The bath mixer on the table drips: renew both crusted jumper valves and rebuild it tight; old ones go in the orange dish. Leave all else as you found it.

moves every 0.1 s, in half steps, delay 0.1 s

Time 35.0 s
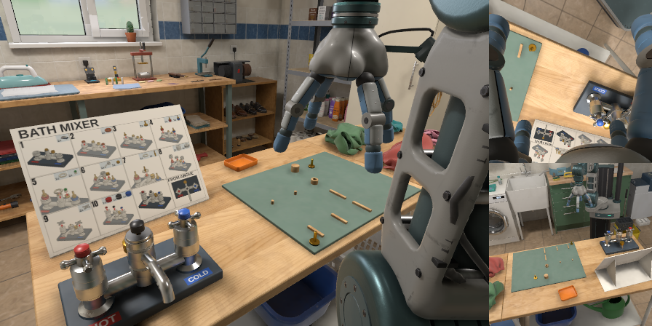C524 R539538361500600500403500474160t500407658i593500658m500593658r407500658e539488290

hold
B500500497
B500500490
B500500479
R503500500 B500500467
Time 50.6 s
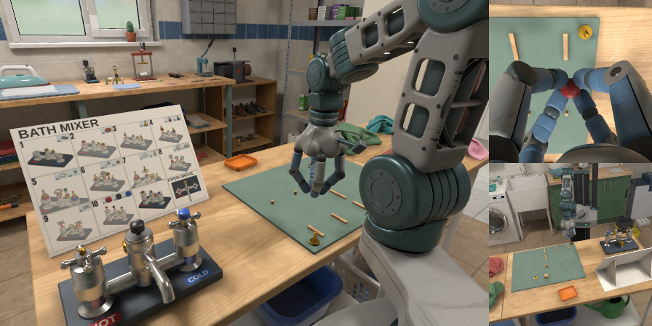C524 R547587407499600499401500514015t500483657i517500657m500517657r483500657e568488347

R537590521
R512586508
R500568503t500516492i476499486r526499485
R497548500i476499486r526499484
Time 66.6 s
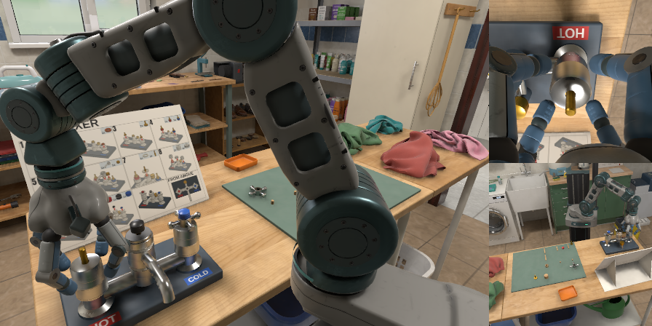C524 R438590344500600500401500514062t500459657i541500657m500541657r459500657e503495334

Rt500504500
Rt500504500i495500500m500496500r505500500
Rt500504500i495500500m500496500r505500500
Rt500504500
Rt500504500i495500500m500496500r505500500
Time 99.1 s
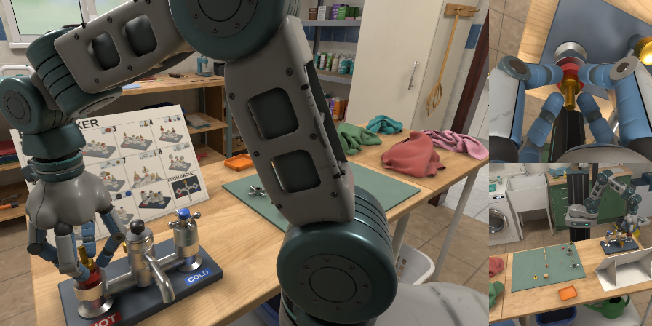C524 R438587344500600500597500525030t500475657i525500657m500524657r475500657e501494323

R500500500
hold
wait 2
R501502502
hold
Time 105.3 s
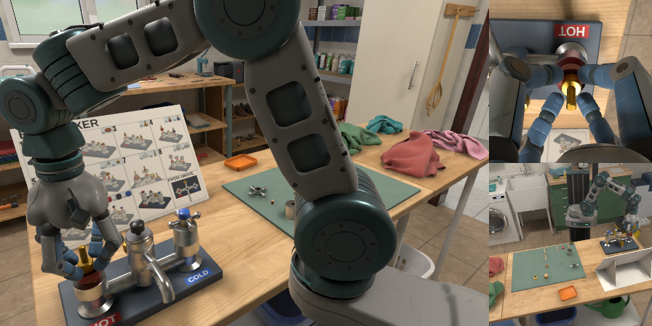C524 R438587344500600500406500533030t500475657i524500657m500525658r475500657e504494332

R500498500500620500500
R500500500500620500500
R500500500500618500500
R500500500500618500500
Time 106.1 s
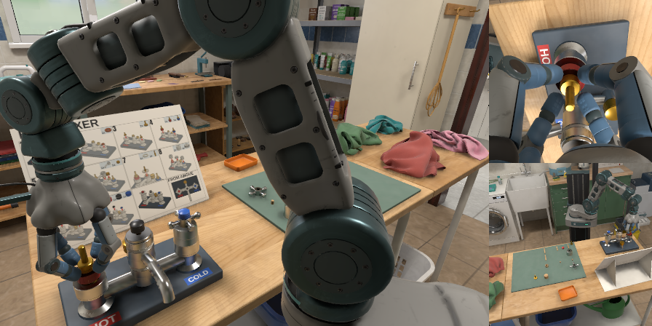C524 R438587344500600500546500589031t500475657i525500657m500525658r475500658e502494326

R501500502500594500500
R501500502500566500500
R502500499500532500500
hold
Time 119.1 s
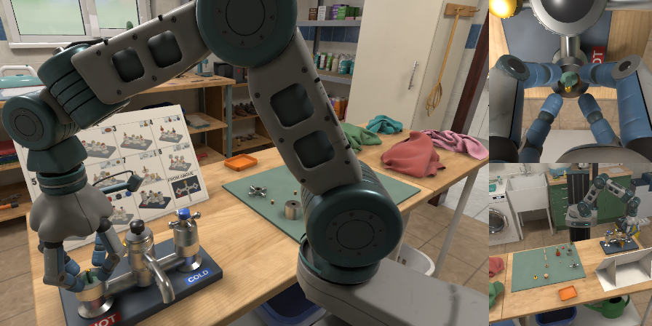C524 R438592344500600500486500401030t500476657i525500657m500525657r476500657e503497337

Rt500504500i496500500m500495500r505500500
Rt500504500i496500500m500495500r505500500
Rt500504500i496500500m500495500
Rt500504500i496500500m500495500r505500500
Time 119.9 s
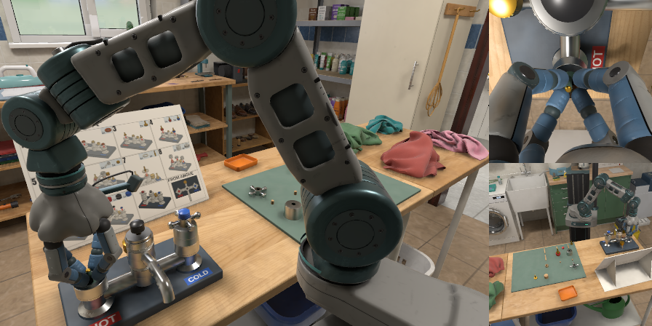C524 R438592344500600500486500401011t500484657i517500657m500514658r485500657e503497337

Rt500505500i496500500m500495500r505500500
Rt500505500i496500500m500495500r505500500
Rt500500499i496500500m500499499r501500499
Rt500499499i497500500m500500499r500500499
Rt500506497i494500497m500491495r508500496
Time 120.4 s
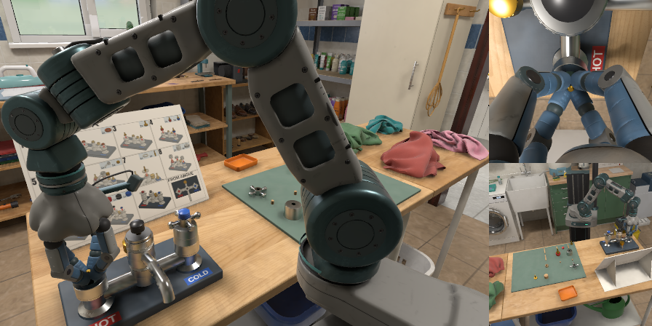C524 R438592344500600500486500401006t500487658i513500658m500512658r488500658e503497337

Rt500510496i489500494m500485493r515500493
Rt500510496i489500493m500485493
Rr513500493
hold
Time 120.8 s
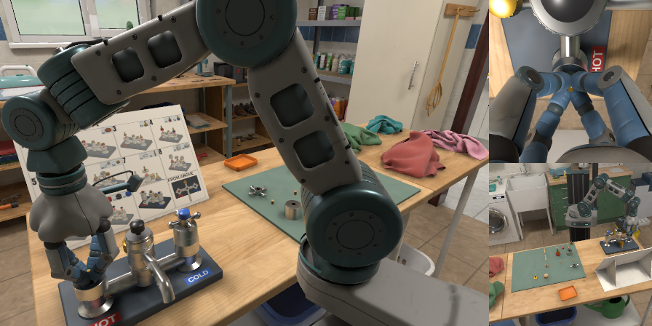C524 R438592344500600500486500401003t500489658i512500657m500510658r490500658e503497337

hold
R500482500
R498464501
R500446500
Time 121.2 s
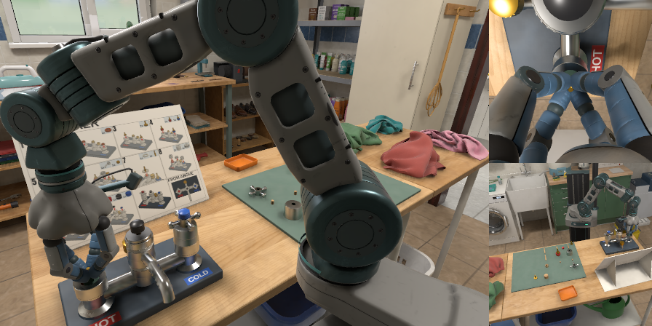C524 R438589344500600500486500401003t500489658i512500657m500510658r490500658e504496337

R500438500
R501432502
R505428506t500510495i487500492m500485491r514500492
R520426520499504498500t500511494i485500491m500483490r516500491
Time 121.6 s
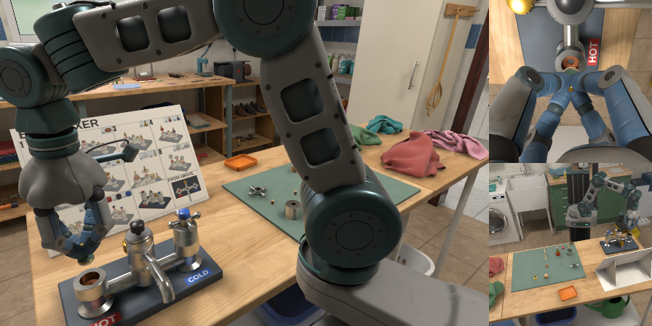C524 R438575344500600500486500401003t500489658i512500657m500510658r490500658e509494336

R538430538499510498500t500512494i484500491m500482489r517500490
R565454566500518500500
R583478584500522500500
R594494593499524498500m500482490
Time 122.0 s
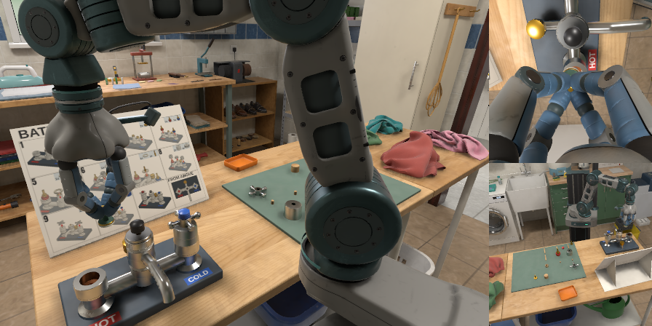C524 R450565356499600500475500403002t500489658i512500657m500510658r490500658e520490340

R594498596499524498500
R594500596500526500500
R596500596502526499500
R596502596500526497500e551496514
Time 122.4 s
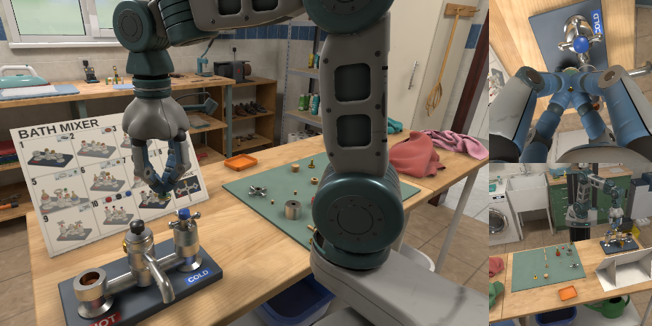C524 R470565376499600500458500409002t500489657i512500657m500510658r490500658e535488346

R595506595500524497500
R592512595500524500500
R595518595500526500500
R595524595502526499500
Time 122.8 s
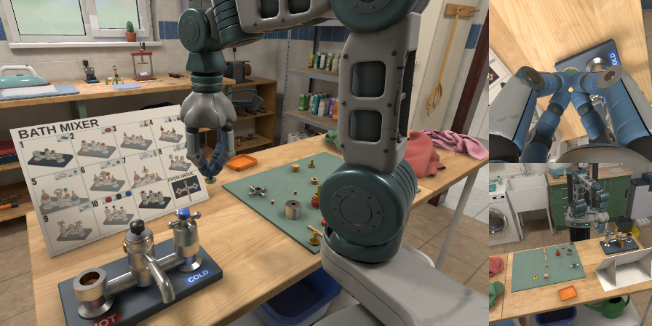C524 R489567396499600500442499418002t500489657i512500657m500510658r490500658e544488350

R592528595502524499500
R591528593502524499500
R594528593500524500500
R592530595500526500500
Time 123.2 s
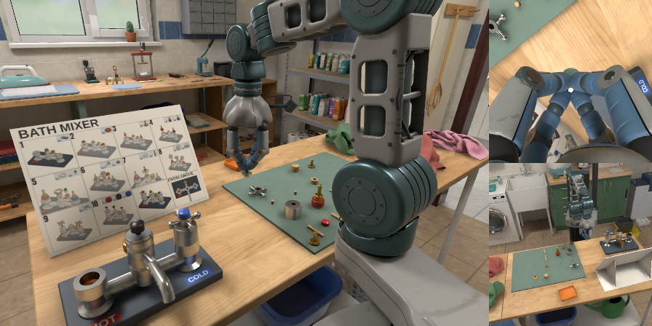C524 R509573415500600499429499430002t500489657i512500657m500510658r490500658e549489358

R591530596503526500500
R580530602506530500500
R566530607507534502500
R541532618512542505500
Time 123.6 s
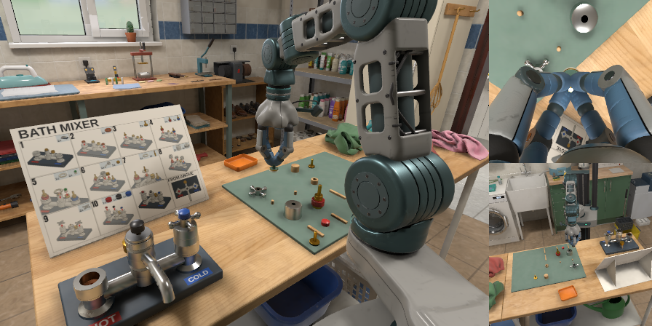C524 R525579436499600501415500447002t500489658i512500657m500510658r490500658e552493372

R516532626518548508500
R485528627522552513500
R460524622524554516500
R439522616524554519500
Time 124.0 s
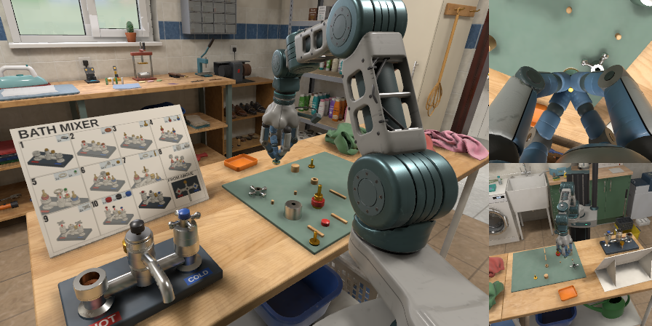C524 R525585462494599515402497480002t500489658i512500657m500510658r490500658e549501386

R424520611527554522500
R418518607527552525500
R419516602525548526500
R425514591521542527500
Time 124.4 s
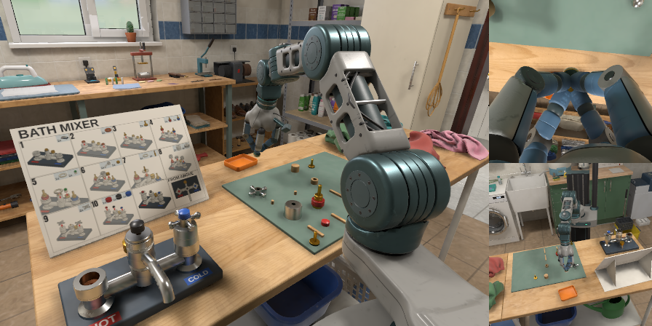C524 R512589483489594532402484511002t500489658i512500657m500510658r490500658e543509394

R435512577518536524500
R447508558515528521500
R458504544512520516500
R474500525508510509500
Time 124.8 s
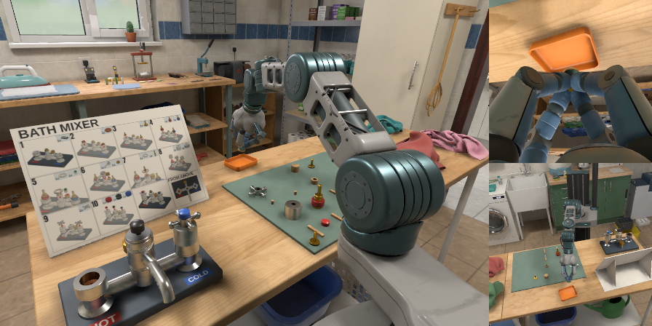C524 R500592499483588545411466532002t500489658i512500657m500510658r490500658e535523402

hold
hold
R499498498501500502500
hold
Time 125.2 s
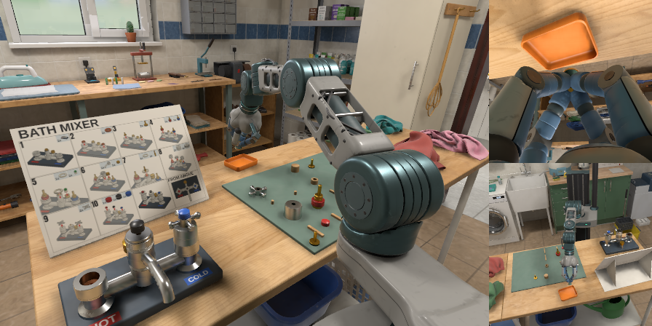C524 R498591500483587547412465533002t500489658i512500657m500510658r490500658e535524402

hold
R494524505
R491548511
R489568515
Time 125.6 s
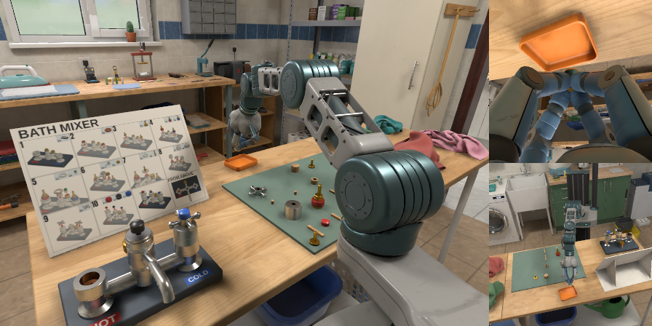C524 R498596501482587547413464533002t500489658i512500657m500510658r490500658e534527404

R492568518
R493556514
R495538510
R498518504
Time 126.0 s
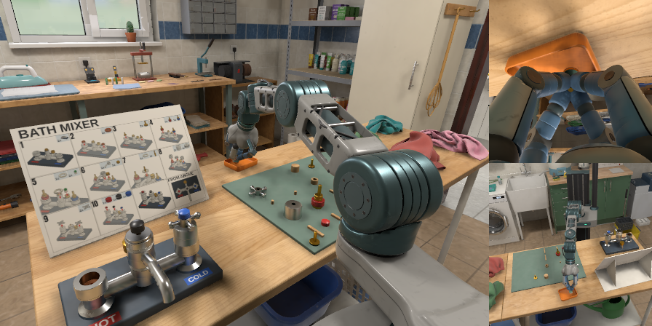C524 R496608504482587547413464533002t500489658i512500657m500510658r490500658e532537407

hold
hold
hold
R500500500500502500500t500506497i492500496m500491495r509500496
R500500500498504501500t500499500i501500500m500499500r501500500
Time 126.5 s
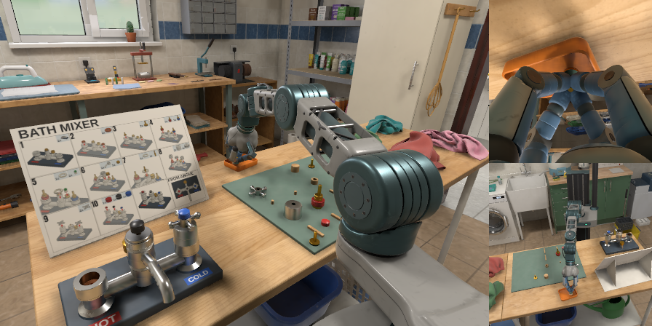C524 R496609504482586547413464533002t500489658i512500657m500510658r490500658e532537407

Rt500498500i502500500m500502500r498500500
R500498500t500496500i504500500m500504500r496500500
R500498500500502503500t500490500i510500500m500512499r488500499
R500496500t500486500i514500500m500516499r485500499
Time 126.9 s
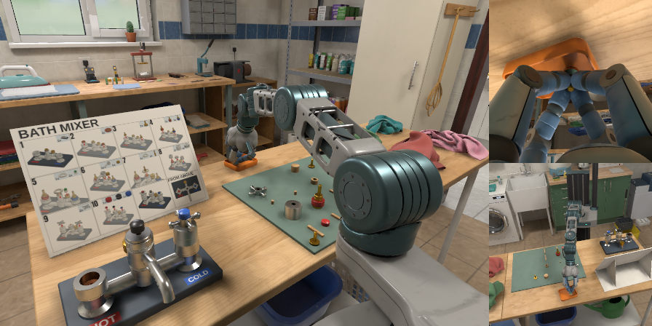C524 R496609504483587547413464535007t500486658i514500657m500513658r488500658e532538407

R502482496t500490499i509500500m500512499r488500499
R505464490500498497500t500495500m500506500r494500500
R507440481m500501500
R514428470497496497500
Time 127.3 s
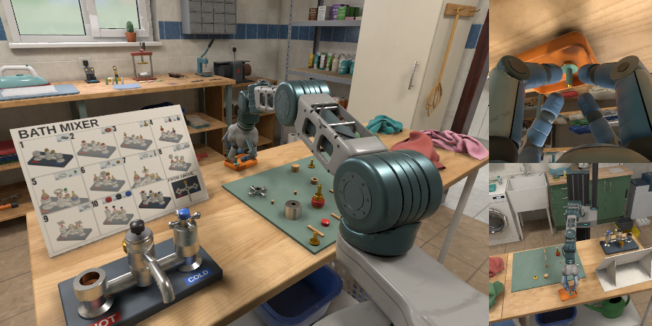C524 R496605503482586547414463535033t500474657i525500657m500526657r475500657e533534406

R525434444495498497500t500501500
R537452418490500495500
R546470394486500496500
R553484383482502494500
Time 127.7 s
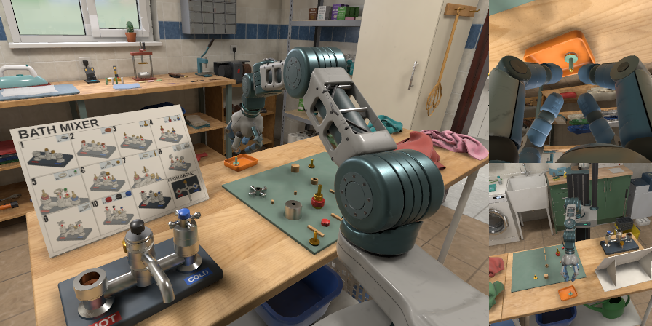C524 R501592492484588545412466535032t500475658i525500657m500526658r474500658e536516398

R558494381482502494500
R556496381481502493500
R554494379479502494500
R556494381479504494500
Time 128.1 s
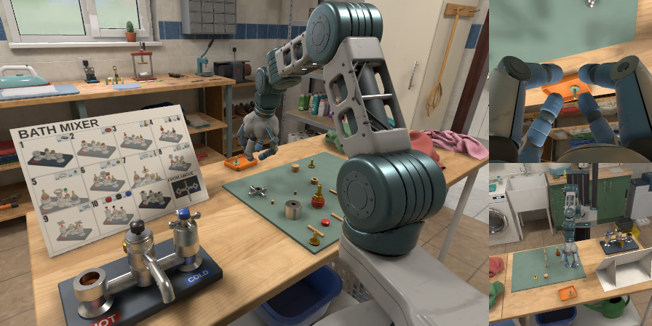C524 R514590465488593534412474539032t500475658i525500657m500526658r474500658e545497380

R556496381481504493500
R556496381481502493500
R554496379481502493500
R556496381481502493500
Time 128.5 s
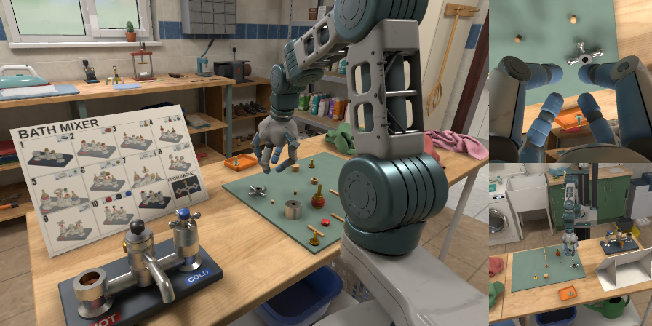C524 R524589443491597524412481543032t500475658i525500657m500526658r474500658e550491368

R556498381481504493500
R556498381482504494500
R553498383482502494500
R552498389482502494500e523504419
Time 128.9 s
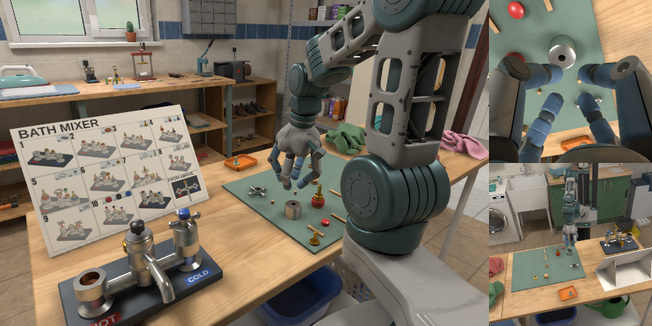C524 R535588418496599513412490547032t500475658i525500657m500526658r474500658e558488350

R546502403482502494500
R536506422485502495500
R522512455e547504491
R510516478e573498527
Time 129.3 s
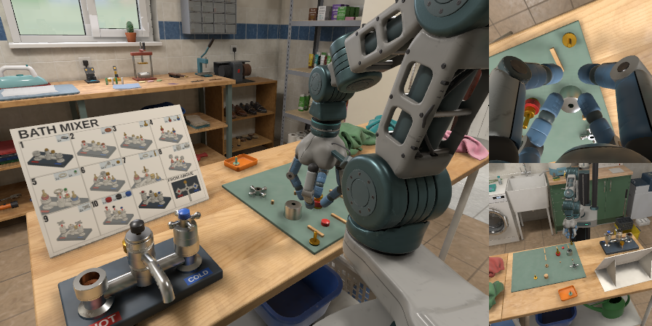C524 R544588397499600503413498549032t500475658i525500657m500526658r474500658e563489335

R508520491496500498500e568494539
R505518490e543496532
hold
hold
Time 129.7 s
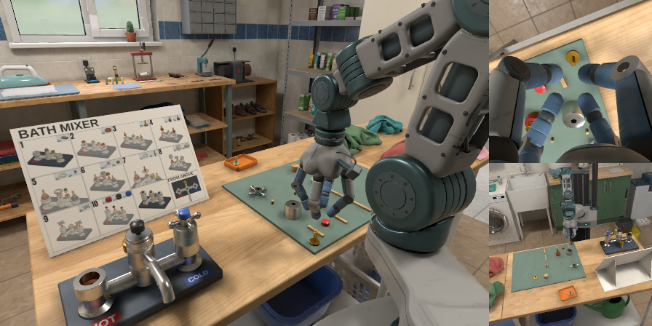C524 R546593394501600500413500549032t500475658i525500657m500526658r474500658e575489340

hold
hold
hold
R499520498t500499500i501500500m500501500r499500500e508496525
R496542495e511494546
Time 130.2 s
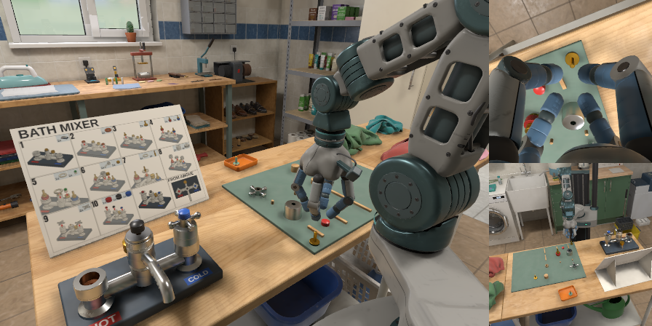C524 R546592394500600500413500549032t500475658i525500657m500526658r474500658e575489340

R498558494e503496556
R499560496e492500555
R497552497e488502545
R500536500e489504530
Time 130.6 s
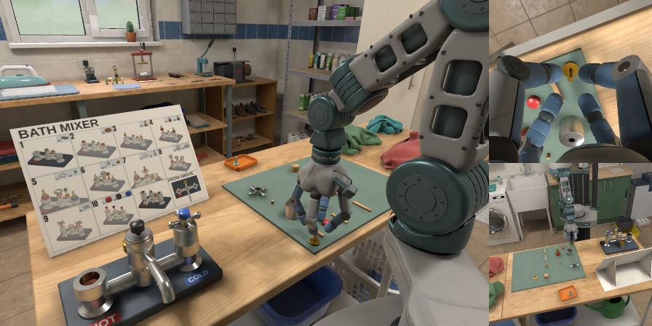C524 R546603393501600500413501549034t500474658i526500657m500527658r473500658e576488351

R500518500
hold
hold
hold
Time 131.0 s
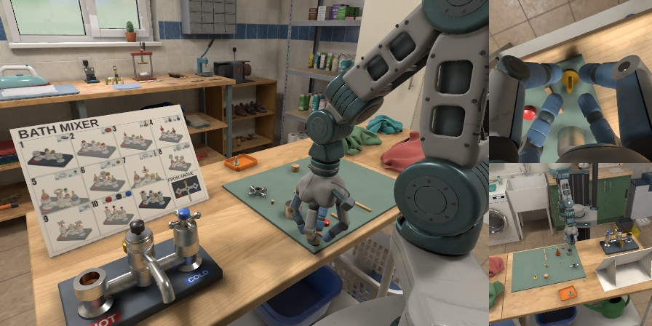C524 R545608393500600500413500549034t500474658i526500657m500527658r473500658e574488355

Rt500505500i496500500m500495500r506500500
hold
Rt500505500i496500500m500495500
Rt500506500i495500500m500495500r506500500
Rt500506500m500495500r506500500
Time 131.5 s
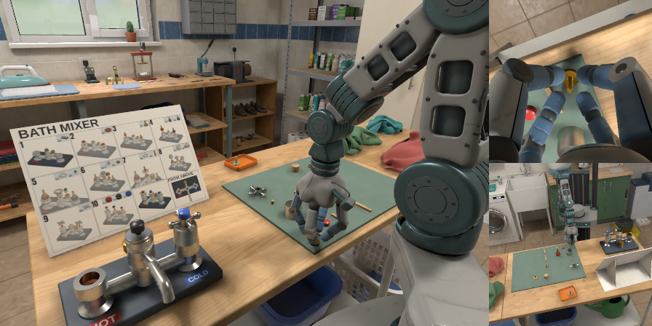C524 R545608393500600500413500549024t500479658i522500657m500522658r479500658e574488355

Rt500506500i495500500m500495500r506500500
Rt500506500i495500500m500495500r506500500
Rt500506500i495500500m500495500r506500500
Rt500506500i495500500m500495500r506500500
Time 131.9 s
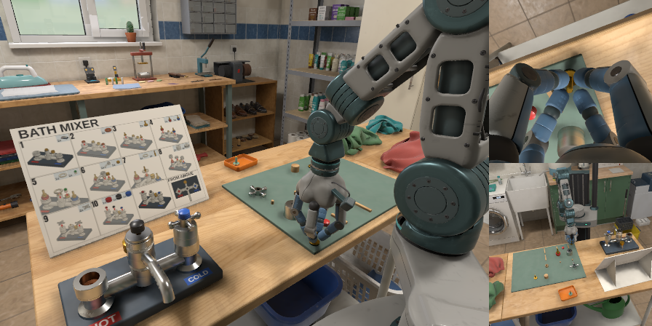C524 R545608393500600500413500549013t500485658i518500657m500517658r485500658e574488355

Rt500506500i495500500m500494500r506500500
Rt500504499i495500500m500494499r506500499
Rt500501499i495500500m500499499r501500499
Rt500505497i497500498m500495497r506500497
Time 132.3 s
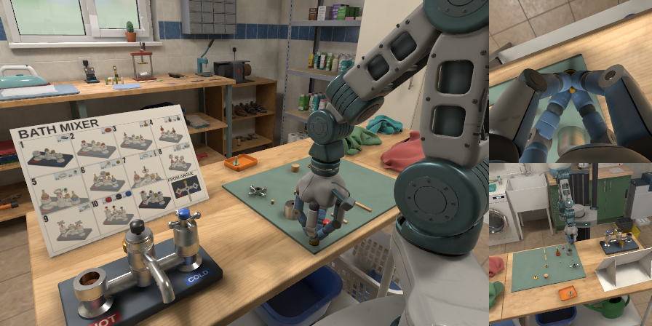C524 R545608393500600500413500549004t500490659i513500658m500514659r489500659e574488355

Rt500509496i491500495m500488494r512500494
Rt500513494i486500491m500482491r518500490
Rt500510495i488500493m500485492r514500492
hold
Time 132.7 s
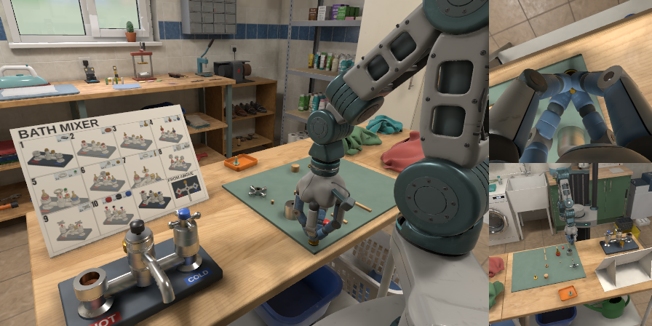C524 R545608393500600500413500549003t500491658i512500658m500513658r490500658e574488355

Rr513500493
hold
hold
R500486500
R500470500e527498482
